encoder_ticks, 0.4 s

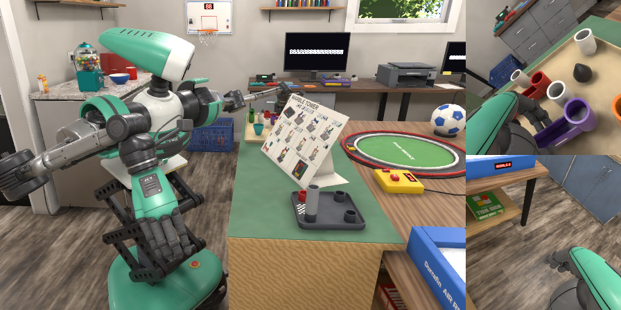R joints 88 72 -48 102 -104 91 -119, 560 -349 951, -7 33 -94, 85 -48 -24, 96, tips 15 -12 123, 21 106 124, 4 106 125, -13 107 122, -28 104 102. L joints 148 112 -102 42 29 -75 57, 73 914 802, 0 0 -100, 58 -82 0, 24, tips 15 -26 125, 24 -65 126, 7 -66 125, -10 -40 66, -21 -39 60. Torso joints 132. Base. Camera 992 -705 1338, -58 72 -38, 78 62 0
3050,2866,1497,3212,867,3087,694,96,15,-12,123,21,106,124,4,106,125,-13,107,122,-28,104,102,3736,3321,885,2523,2379,1192,2700,24,15,-26,125,24,-65,126,7,-66,125,-10,-40,66,-21,-39,60,132,0,0,2048

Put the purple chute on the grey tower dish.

3050,2866,1497,3212,867,3087,694,96,15,-12,123,21,106,124,4,106,125,-13,107,122,-28,104,102,3740,3323,874,2520,2384,1200,2703,6,19,-59,111,21,-47,119,5,-49,118,-10,-40,63,-21,-39,57,132,0,0,2048
